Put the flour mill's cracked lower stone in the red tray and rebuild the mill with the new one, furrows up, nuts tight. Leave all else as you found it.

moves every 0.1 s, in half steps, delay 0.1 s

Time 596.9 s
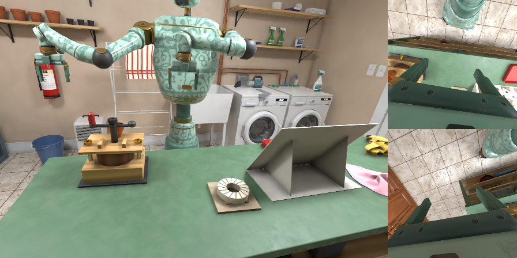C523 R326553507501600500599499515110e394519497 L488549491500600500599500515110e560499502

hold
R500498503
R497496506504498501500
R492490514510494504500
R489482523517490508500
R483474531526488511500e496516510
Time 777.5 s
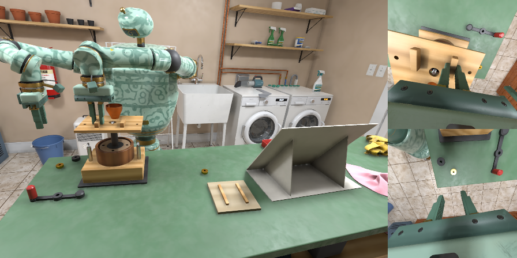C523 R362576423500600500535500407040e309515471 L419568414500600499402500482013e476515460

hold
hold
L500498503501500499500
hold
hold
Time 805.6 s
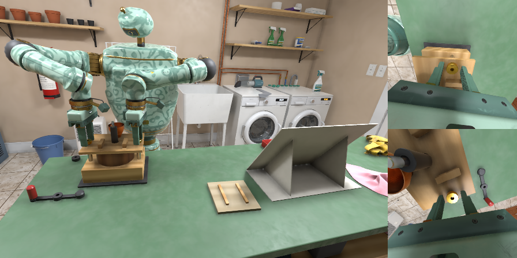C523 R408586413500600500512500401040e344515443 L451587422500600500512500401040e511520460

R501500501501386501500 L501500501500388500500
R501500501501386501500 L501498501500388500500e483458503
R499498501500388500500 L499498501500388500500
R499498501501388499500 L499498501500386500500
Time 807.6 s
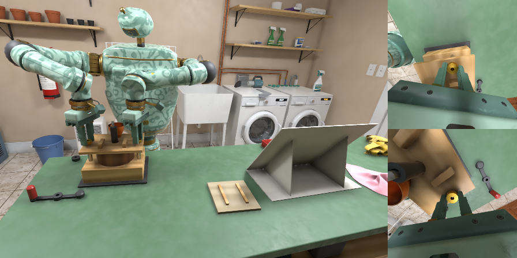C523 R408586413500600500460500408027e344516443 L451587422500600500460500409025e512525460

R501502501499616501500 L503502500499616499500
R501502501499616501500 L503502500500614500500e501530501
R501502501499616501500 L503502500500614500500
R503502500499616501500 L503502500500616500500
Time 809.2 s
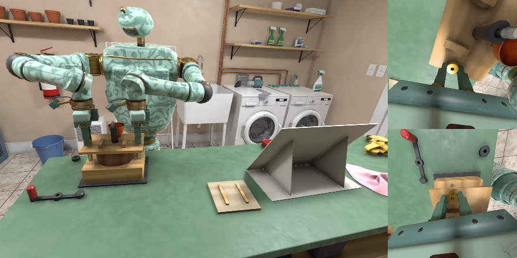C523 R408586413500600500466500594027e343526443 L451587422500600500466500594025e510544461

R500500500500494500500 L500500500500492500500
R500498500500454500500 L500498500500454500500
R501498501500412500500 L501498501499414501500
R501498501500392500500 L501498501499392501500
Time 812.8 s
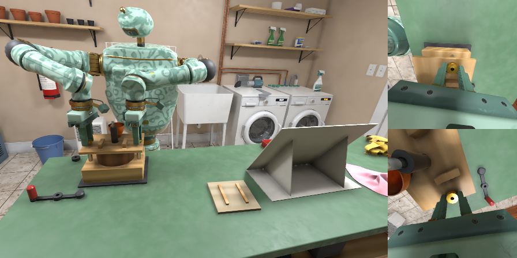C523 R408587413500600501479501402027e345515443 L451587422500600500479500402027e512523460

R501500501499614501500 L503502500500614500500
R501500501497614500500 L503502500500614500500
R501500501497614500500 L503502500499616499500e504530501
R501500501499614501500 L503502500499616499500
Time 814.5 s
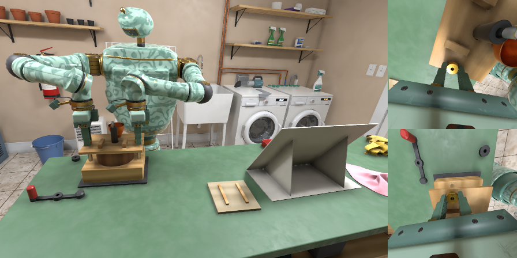C523 R408587413500600500467500594027e343526443 L451587422500600500466500594027e510544461

R501498501500492500500 L500500500499494501500
R500498500500456500500 L500500500500456500500
R500498500500416500500 L500500500500416500500
R500498500500394500500e501476501 L500500500500394500500
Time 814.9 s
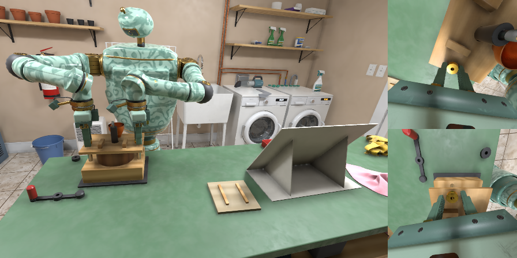C523 R409587413500600501455499589040e343526443 L451587422500600500455500589027e511543461

R500498500500390500500 L500498500500390500500
R499498501500392500500 L501498501500392500500
R499500501500392500500 L501498501500392500500
R500498500501390499500 L500498500500392500500
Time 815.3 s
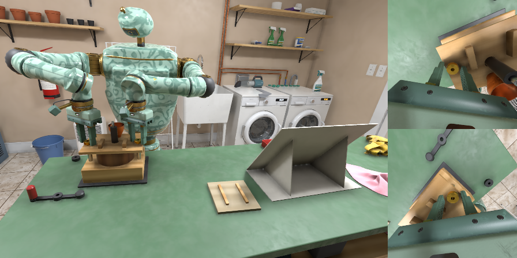C523 R409587413500600500405500531040e343521443 L451587422500600500405500531040e512537460

R500498500501392499500 L499498501500392500500
R499498501500392500500 L499498501500390500500
R500500503500392500500 L499498501500392500500
R501500501500390500500 L500498500500392500500
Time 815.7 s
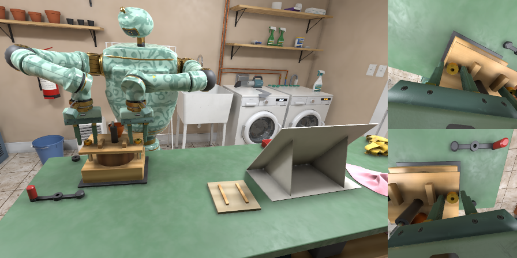C523 R408587413500600500417500445040e344518443 L451587421500600500417500445040e512528460

R500498500500392500500 L501498501500392500500
R499498501500392500500 L500498503500390500500
R500498500500390500500 L499498501500390500500
R499500501501390499500 L499498501500390500500
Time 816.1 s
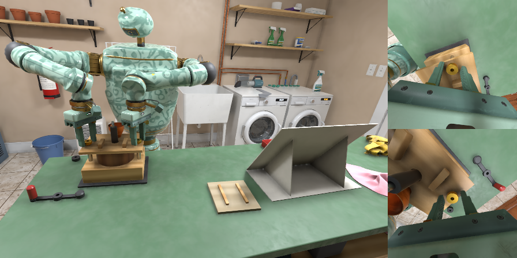C523 R409587413500600500481500402040e345515443 L451587422500600500482500402040e511521460

R500500500501392499500 L500498500499392501500
R499498501500392500500 L500498500499392501500
R500498503500390500500 L501498501500392500500
R501498501500390500500 L500498503500392500500
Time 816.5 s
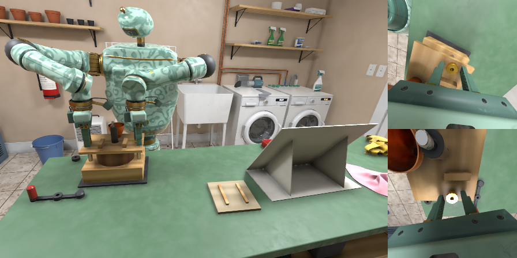C523 R408587413500600500549500413040e345514443 L451587421500600500549500413040e510516461

R500498500501392501500 L499498501501392501500e482460504
R500498500501392501500 L500498500501390501500
R499500501500398500460 L500498500500398500460
R500502503500434500500 L501500501500436500500
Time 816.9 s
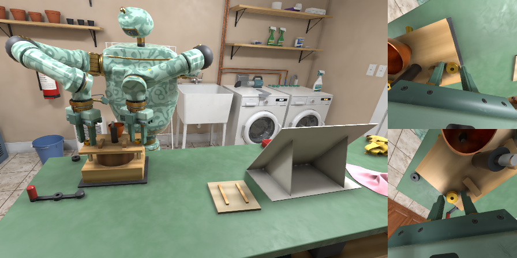C523 R409587413500600500597500474040e346511443 L451587421500600500597500475040e507508462

R500500503500482500500 L500500500500484500500
R500500500500542500500 L501500501500542500500
R500500500500588500500 L501502501500588500500
R500500500500608500500 L501502501500608500500
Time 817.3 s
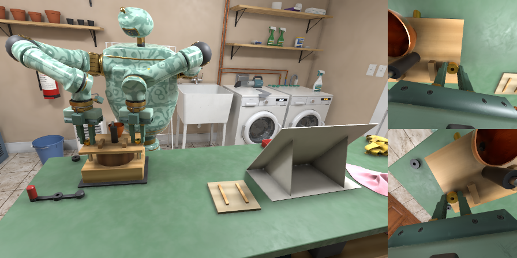C523 R408587413500600500598500482025e346512443 L451587422500600500598500482025e507509462

R500500500500612500500e501504499 L501502501500612500500
R500500500500612500500 L501502501500614500500
R500500500499610501500 L501502501500614500500
R500500500499612501500 L501502501500614500500e513534498
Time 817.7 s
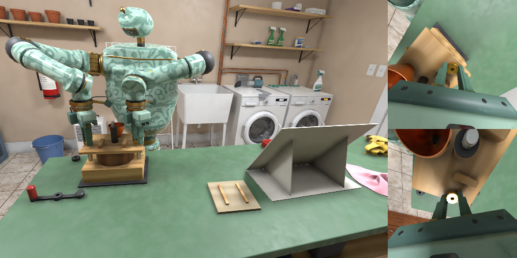C523 R409587413500600501563500422025e346512443 L451587422500600500563500422025e510515461

R500500500499612501500 L501502501500612500500
R500500500499610501500 L503502500500612500500
R500500500499610501500 L503502500500612500500
R500500500499612501500 L503502500499614499500
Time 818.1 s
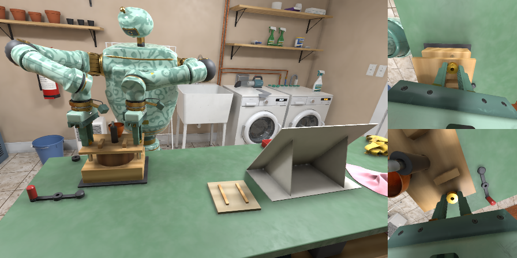C523 R408587413500600501487501401025e345515443 L451587422500600500487500401025e512522460

R500500500499612501500 L503502500499614499500
R500500500499612501500 L503502500500612500500
R501500501499610501500 L503502500500612500500
R501500501499610501500 L503502500500614500500
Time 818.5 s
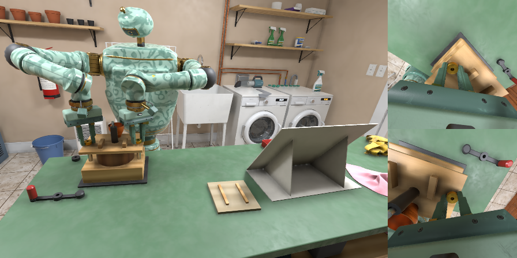C523 R408587413501600501418501442025e344518443 L451587422500600500419500441025e512530460

R501500501499612501500 L503502500500614500500
R501500501499614501500 L503502500500612500500
R501500501500614503500 L501502499500614500500
R501500501500614500500 L501502499500614500500
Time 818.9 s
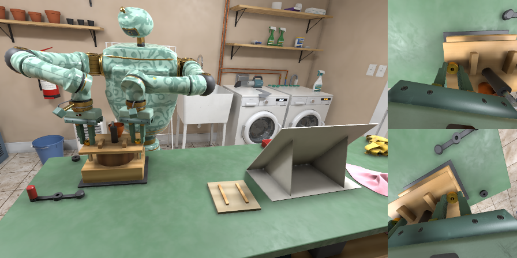C523 R408587413501600500402501518025e343521443 L451587422500600500402500518025e512536461

R501500501500608500500 L503502500500608500500
R501500501500570500500 L501502501499574499500
R500500500500528500500
hold
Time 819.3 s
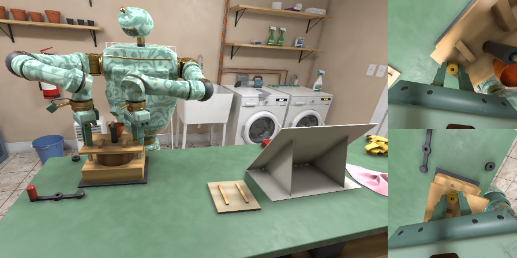C523 R408587413500600500436500577026e343524443 L451587422500600500435500576027e511542461

hold
hold
R500500500500530500500 L501502501500532500500
R500500500500554500500 L501502501500556500500
R500500500500544500500 L500502500500544500500
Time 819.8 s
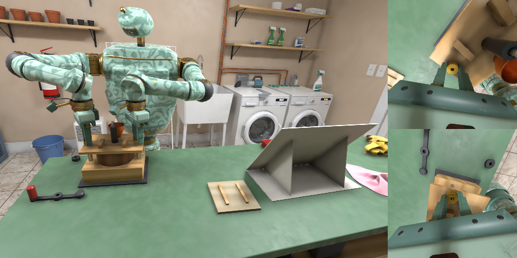C523 R408587413500600500447500585026e343525443 L451587422500600500448500585027e511544461

R500500500500520500500 L500502500
hold
hold
hold
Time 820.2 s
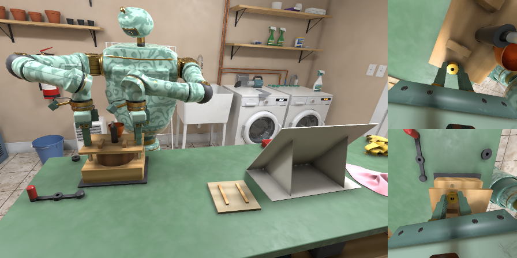C523 R408587413500600500459500591027e343526443 L451587422500600500460500592025e510544461

L500502500500500500500
R500502500
hold
hold
R500502500500502500514 L500502500500500500515
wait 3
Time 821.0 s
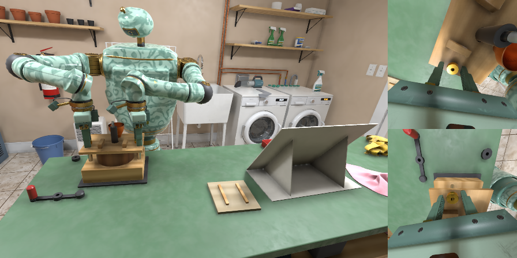C523 R408588413500600500460500592041e343526443 L451588421500600500460500592040e510545461

R501496501 L500494503
R501490501 L501490501
R500480500 L500482500
R500470500 L499470501
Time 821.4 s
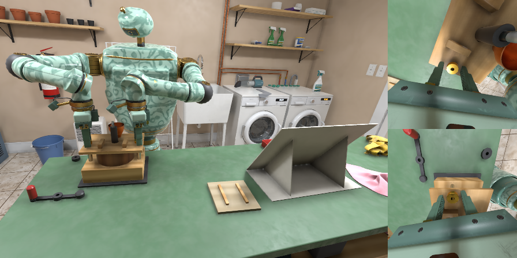C523 R408586413500600500460500592041e343525443 L451587421500600500460500592040e511543461

R496466493500494500504 L511458508
R491466480500482500500 L534450522
R487476468500464500500 L560456536
R485490461500442500500 L582472550
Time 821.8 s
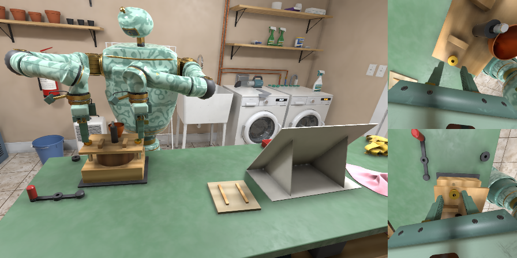C523 R407580411500600500455500589045e343522443 L454579423500600500460500592040e514538461

R484502459500426500500 L597490559
R484506462499418501500 L602498561
R484508465499414501500 L598502560
R486510466500412500500 L592504557
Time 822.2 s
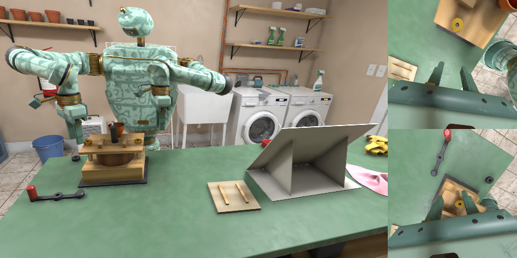C523 R404580402500600501418500557045e344520443 L473576434500600499460501592040e534536471

R486514466500414500500 L577506547
R486516466500414500500 L554504533
R486516466500412500500 L530502521
R487518468499412499500
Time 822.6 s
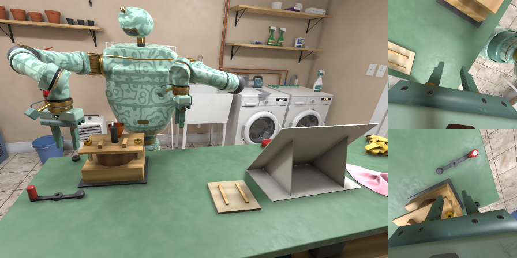C523 R401583394500600501401500489045e348519441 L490576444500600499460501592040e550537484

R487522470499414499500
R486524472500414500500 L500500500
R488524472500414500500
R491526475500412500500
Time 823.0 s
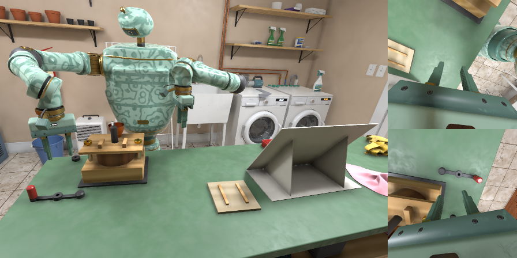C523 R398587388500600501422500438045e350521441 L491577445500600500460500592040e550537484

R490530479500412500500
R491532480499414499500
R491536483499420499500
R493544485500426500500
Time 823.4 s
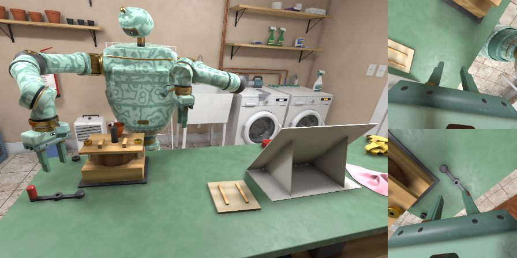C523 R396595383500600500481500402045e354525439 L491577445500600500460500592040e550537484

R496546487500444500500
R497546492500468500500
R499534496499486499500
R500518500
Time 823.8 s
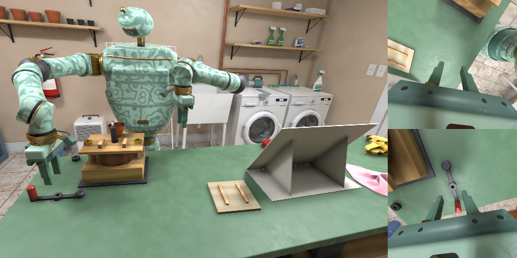C523 R395605380500600501516501401045e357530438 L491577445500600500460500592040e550537484

R499506501
R499500501499500501500
hold
hold
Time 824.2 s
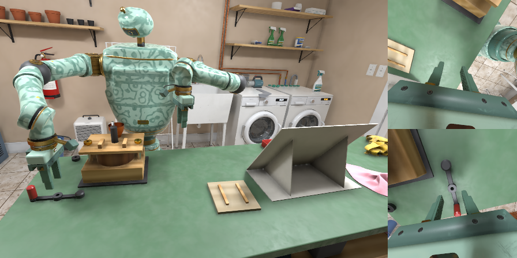C523 R395606380500600500517500401045e356531438 L491577445500600500460500592040e550537484

hold
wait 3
R501508501
R500520503
R499538501
